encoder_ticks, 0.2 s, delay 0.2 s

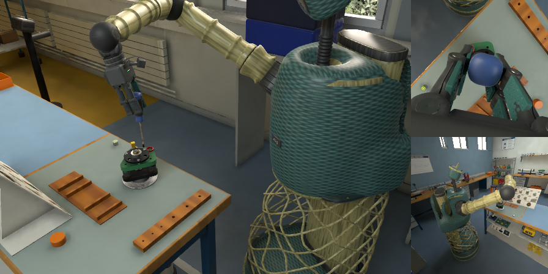R joints 131 41 67 101 -44 -90 -94, 649 -133 268, -23 15 -96, 53 85 1, 30. Torso joints 509. Base. Camera 791 950 805, -28 -80 -53, -94 35 -3
3534,2514,2807,3200,1548,1019,975,30,509,0,0,2048

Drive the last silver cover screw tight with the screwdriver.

3532,2511,2805,3200,1550,1017,977,0,509,0,0,2048
